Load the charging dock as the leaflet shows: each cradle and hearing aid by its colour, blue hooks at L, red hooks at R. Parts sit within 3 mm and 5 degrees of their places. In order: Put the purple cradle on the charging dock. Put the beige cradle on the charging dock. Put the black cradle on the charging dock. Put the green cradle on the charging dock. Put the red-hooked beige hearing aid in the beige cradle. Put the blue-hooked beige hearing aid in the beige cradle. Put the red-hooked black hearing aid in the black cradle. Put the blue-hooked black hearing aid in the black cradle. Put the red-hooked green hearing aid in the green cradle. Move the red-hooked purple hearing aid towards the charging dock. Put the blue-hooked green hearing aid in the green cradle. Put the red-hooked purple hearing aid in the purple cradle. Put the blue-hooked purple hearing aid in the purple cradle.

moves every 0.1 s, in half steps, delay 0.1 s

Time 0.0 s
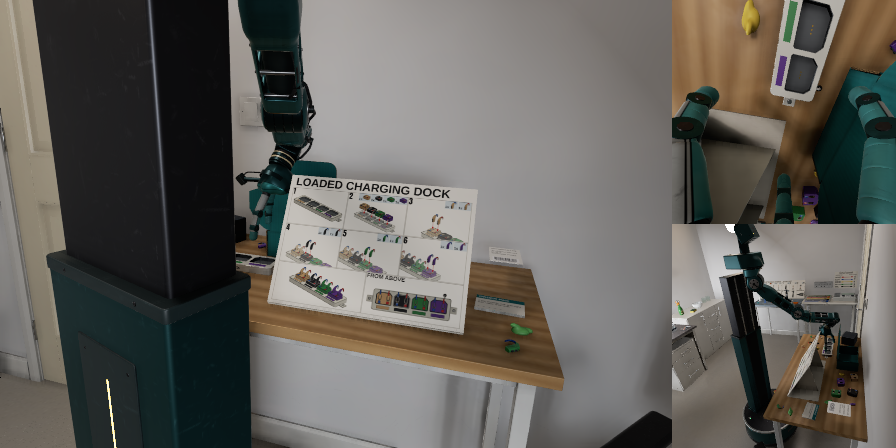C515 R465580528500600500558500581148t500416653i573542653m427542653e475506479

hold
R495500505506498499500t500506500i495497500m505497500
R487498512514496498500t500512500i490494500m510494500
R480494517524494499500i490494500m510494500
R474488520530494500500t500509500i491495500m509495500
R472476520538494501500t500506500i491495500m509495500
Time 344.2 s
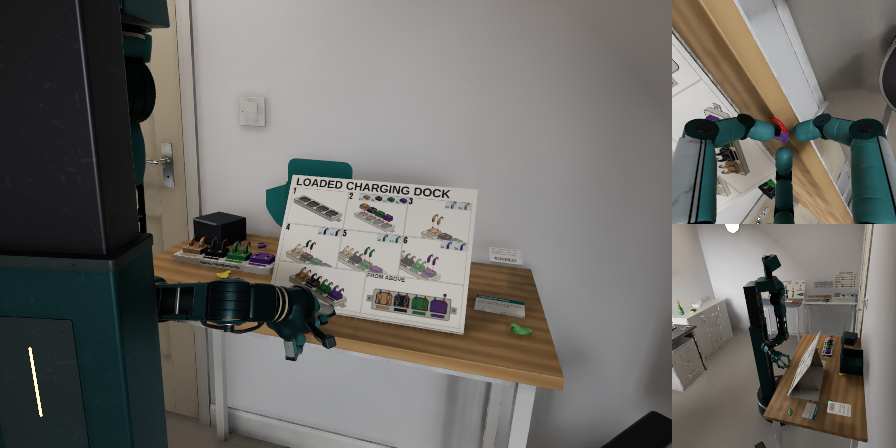C515 R487611454517570569407535487024t500480636i518510636m483510636e404585445

R500500500
Rt500502500i498499500m502499500
Rt500505500i496498500m504498500
hold
Rt500504500i496498500m504498500
Rt500504500i496498500m504498500
Rt500499500i496498500m499500500
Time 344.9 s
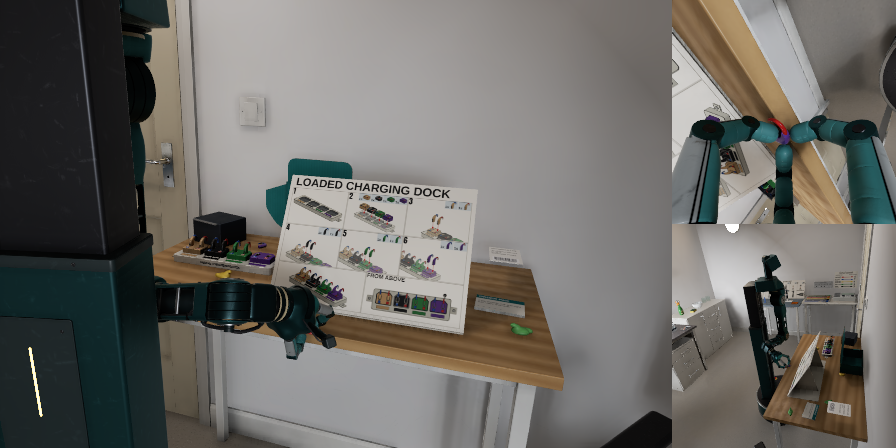C515 R487611454517570569407536487016t500484637i514508636m486508636e404585445

Rt500500499i500500499m501500499
Rt500502498i498499498m504498498
Rt500505498i496498497m506497497
Rt500503499i497498499m504498499
Ri498499499
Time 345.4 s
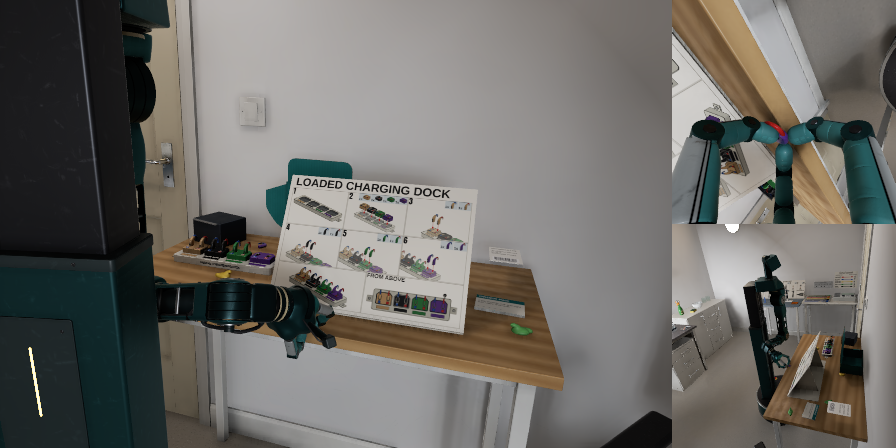C515 R487611454517570569407536487012t500485636i512507636m487507636e404585445

R500498500m503498498
R500494500t500503498i498499498
R500490500
R501488503
R503482508m502499499
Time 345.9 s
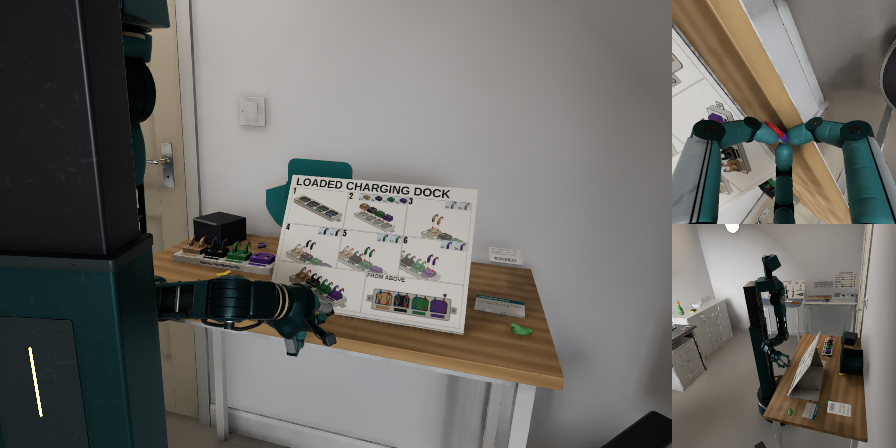C515 R487610454517571569407535486010t500486636i511506635m489506635e404585445

R505476518
R504464528498496499500
R497450540497488501500
R480434548494470499500
R464426554490452498500t500503498i498498499
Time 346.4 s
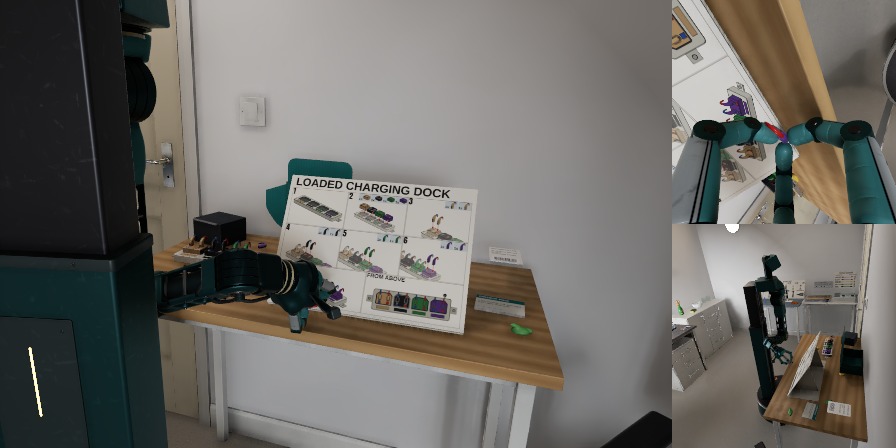C515 R487602460514571569408535482010t500486636i511506635m489506635e405585444

R454422556484440492500i497498499
R450422556482436487500m502499499
R450428552482436481500t500504498i497497498
R451434550485436475500
R451440550487436472500
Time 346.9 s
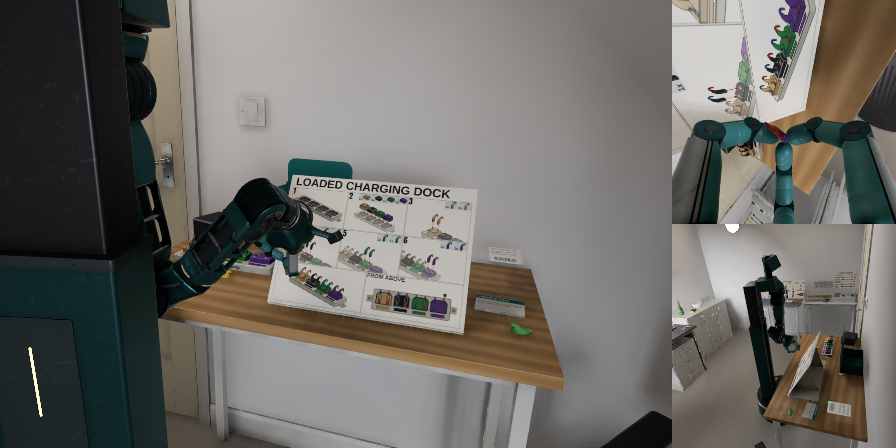C515 R474581475488582555437537431009t500486636i511506635m489506635e420584440

R450442552492436470500
R450444556501436474500
R448444564506434477500
R444444573511432476500
R442450583513436477500
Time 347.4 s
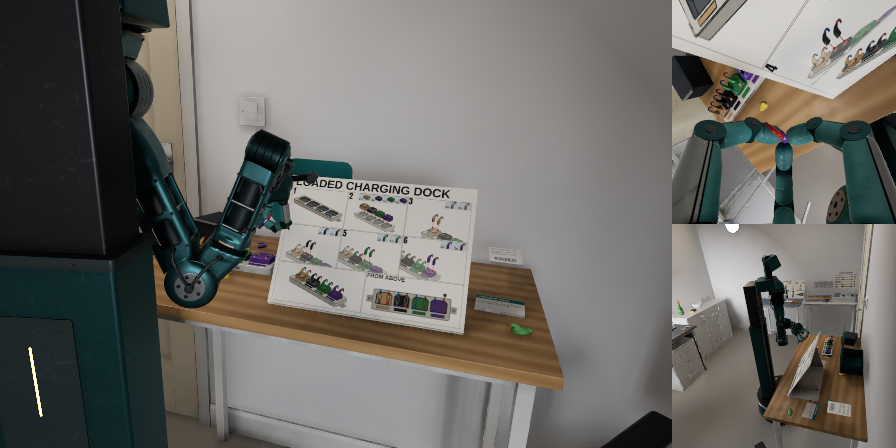C515 R461566490481588543496543410009t500487636i511506635m489506635e437581444

R444470598507448475500
R451494607502464472500
R469522611490488473500
R489546605480514477500
R508562587470532479500
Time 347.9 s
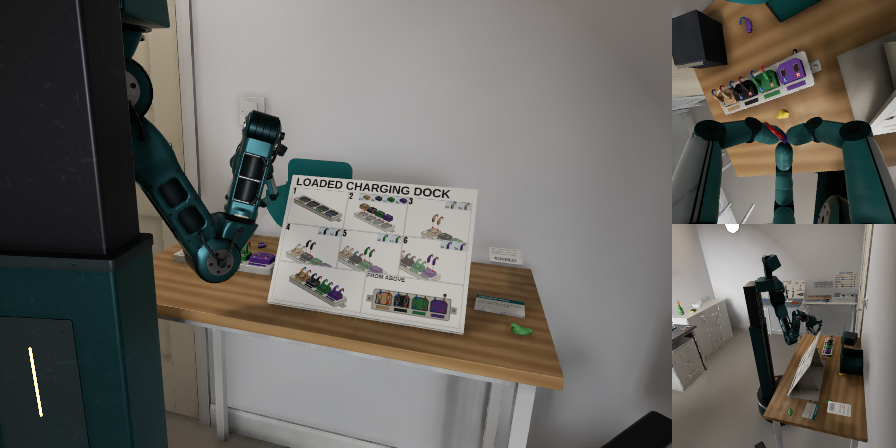C515 R450564517490593535533536413009t500487636i511506635m489506635e441576463

R518570570463540476500
R522572557459542470500
R521570549457538465500
R518562537458530458500
R513552528460522457500
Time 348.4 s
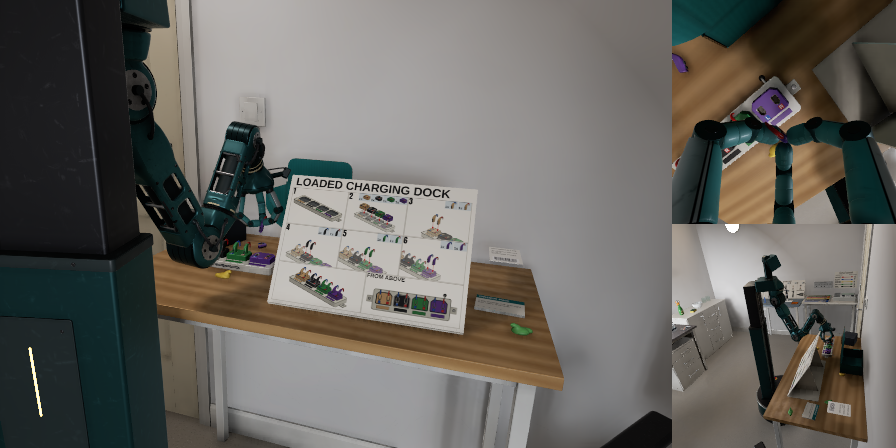C515 R455580531515599502507501400009t500487636i511506635m489506635e428575477

R509540519466514460500
R507532514473508463500
R505528509479504473500t500504497i497497498m501499500
R503526503486500483500
R502516501493500490500t500503497i498497499
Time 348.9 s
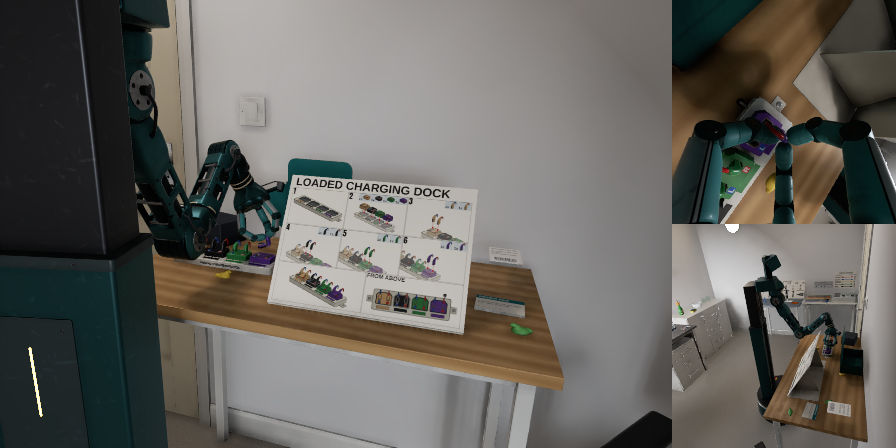C515 R458591536544584469489471405009t500487636i511506635m490506635e419574483

Ri499498499m500500501
Ri498498499
Rt500502498i498498499
R502502501502498501500i498498498
R502512501503498508500i499498499
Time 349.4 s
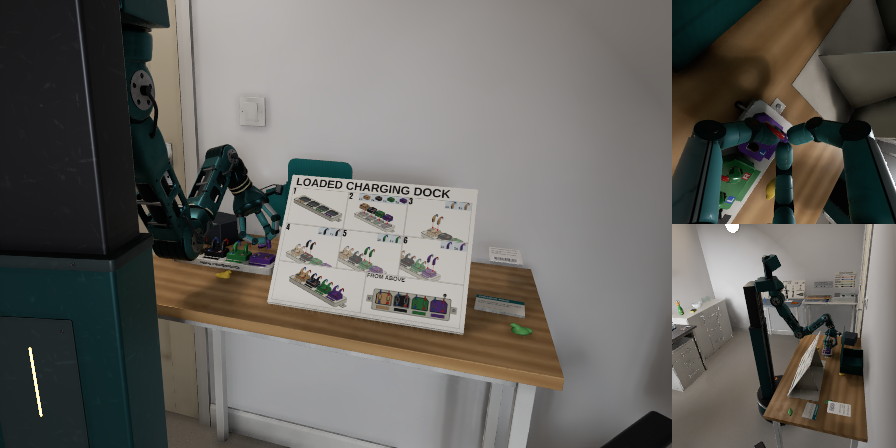C515 R458592536547582468489470405009t500487636i511506636m489506636e418574483

R502522501502500514500i498497498m500500499
R502524501502500514500i498498498
R501520503502498510500i498498498
R499516502502498505500i499498499m499501500
R500510500t500501499i499498500m499501501
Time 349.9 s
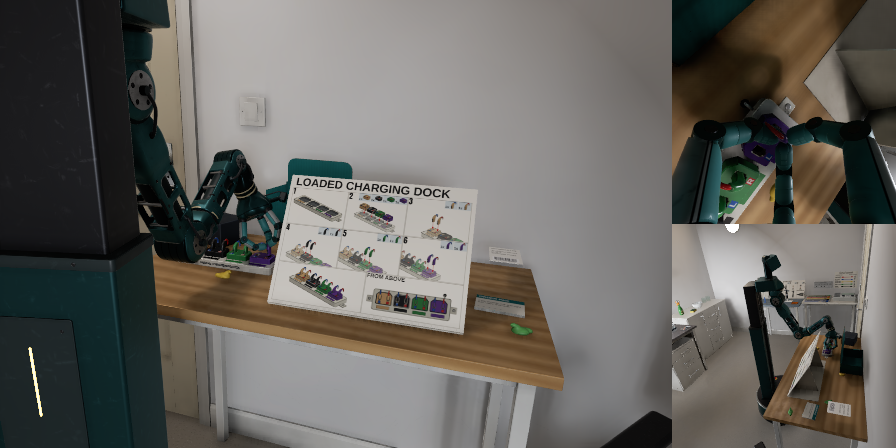C515 R459597536540587470492471405009t500487636i511506635m489506635e420575481

R500508500i499499500m501500499
R500508500i499499500
R500508500
R500508500
hold
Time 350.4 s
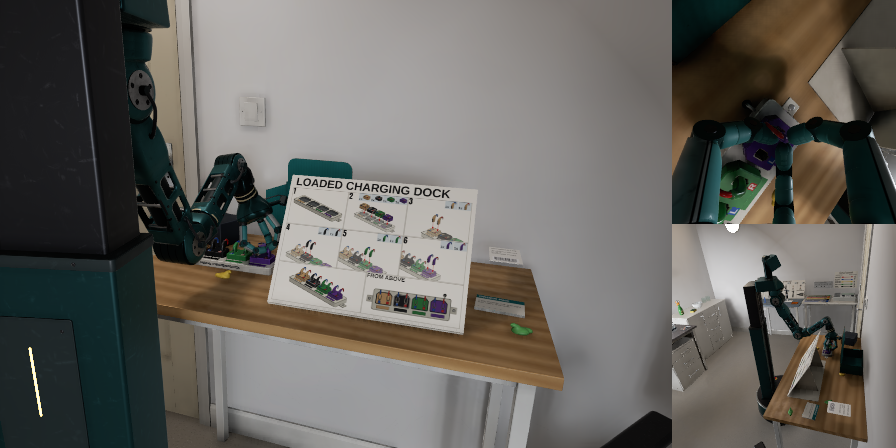C515 R459600536539587471493471404010t500486636i511506636m489506635e420576480

hold
Rt500502499i498498499
Ri499498499
Rt500501499i499499499
R499500502497498501500t500500499i500499500
R499502502t500499500i501500500m499500500
R499502502497498501500t500499500i501501500m499501500
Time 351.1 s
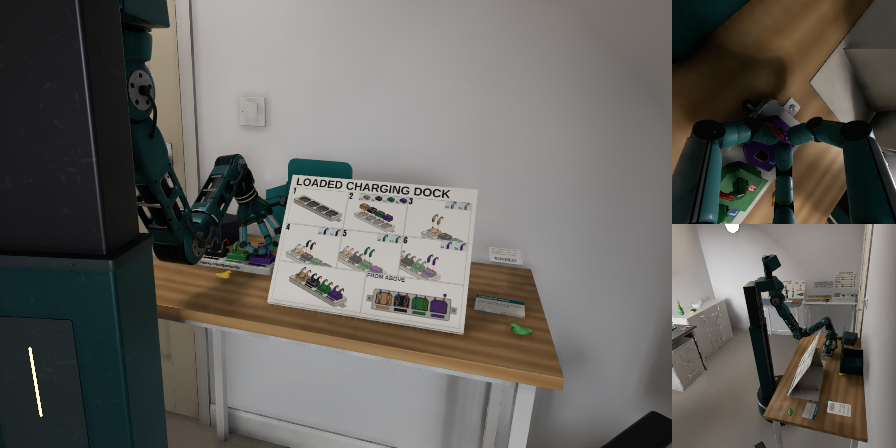C515 R459600536539587470494470405010t500486636i511506636m489506635e420576480

Rt500498500i502501500m498501500
R497498501t500497500i503501500m497502500
R497494503
R495488502i502501500m498501501
R494482504m498501501
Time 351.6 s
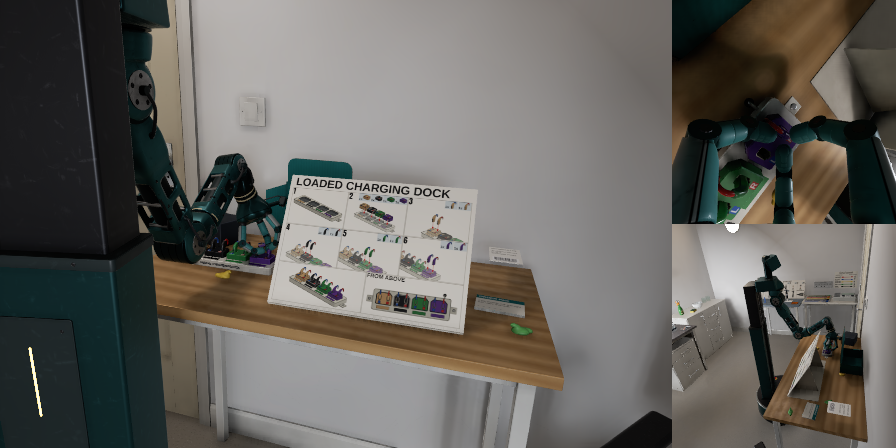C515 R458600537539587470494469405017t500483636i514508636m486508635e420575481

R491470505i501501500
R489462504i501501501
R487462494t500499501m499501501
R484466486
R490478489
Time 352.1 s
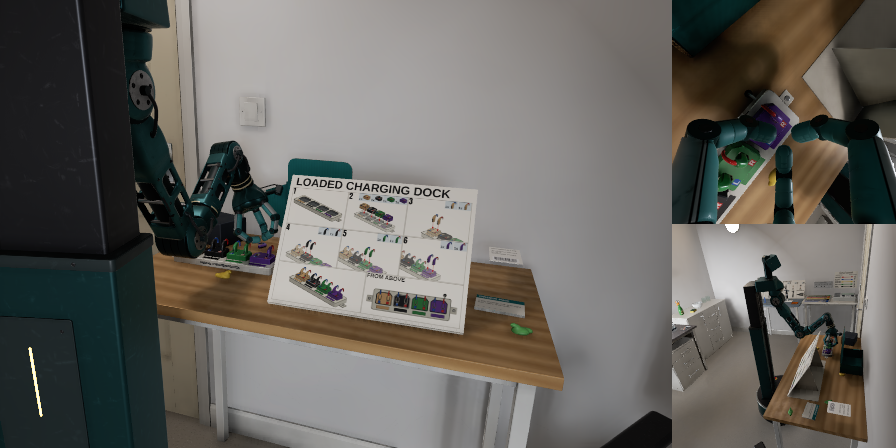C515 R455591536539587470495470405019t500482636i515509636m485509636e419573484

hold
hold
hold
R497498501495488496500t500496500i504502500m496502500
R495494502493474490500
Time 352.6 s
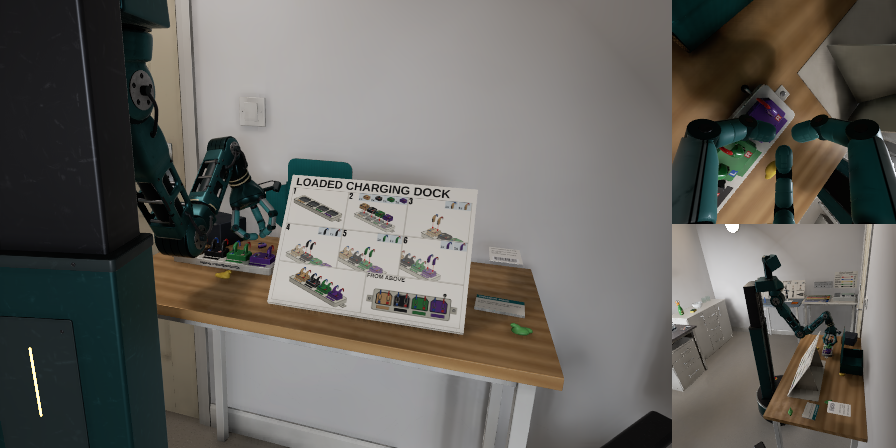C515 R454590535539587470495469405020t500481637i516509636m484509636e419573484

R492492503489462486500
R491492505486454483500
R489490510483444479500
R490486513482438476500
R489484515481434474500
